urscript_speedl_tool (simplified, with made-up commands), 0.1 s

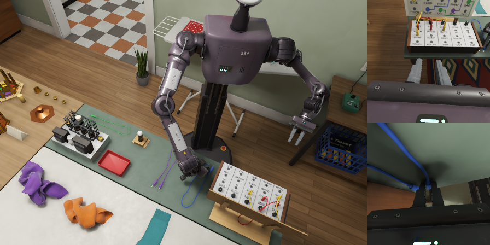R 209 1261 638, 56 71 43, -62 1 79, 10. L 626 1038 676, -39 62 -68, -87 0 50, 27. Base. Camera 1277, 5 80 59, 100 -7 0

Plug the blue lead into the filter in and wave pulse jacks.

right: speedl(in_tool([-0.022, 0.004, -0.020, 0.00, 0.00, 0.00]), a=5)
right: rq_move(254)
left: speedl(in_tool([0.022, 0.055, 0.039, -0.08, 0.04, 0.06]), a=5)
left: rq_move(187)
set_base([0.000, 0.000, 0.00])
